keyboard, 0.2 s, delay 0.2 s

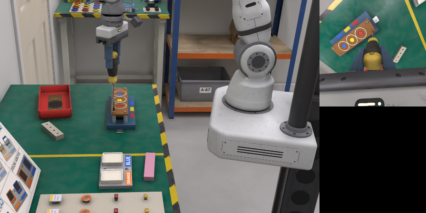R -129 462 1208, -1 100 0, -43 0 -90, 31. Base. Camera 691, 2 45 89, 100 -4 0

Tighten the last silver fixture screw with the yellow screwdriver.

> d1 e26 x31
